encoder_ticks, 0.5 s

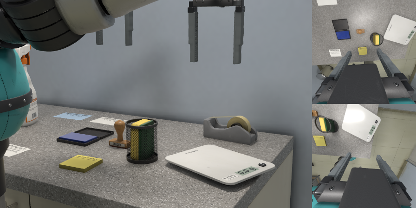R joints 129 64 -114 105 -71 97 -140, 368 -280 279, 0 0 -100, 0 -100 0, 80. L joints 113 16 -98 70 -69 97 -126, 465 35 300, 0 0 -100, 0 -100 0, 80. Torso joints 345. Camera -405 -590 362, 85 49 -21, 50 -87 -1
3515,2771,756,3247,1242,3153,450,80,3336,2232,936,2845,1267,3147,610,80,345

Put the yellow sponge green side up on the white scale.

3515,2771,756,3247,1241,3153,450,80,3314,2224,930,2865,1254,3120,632,41,345
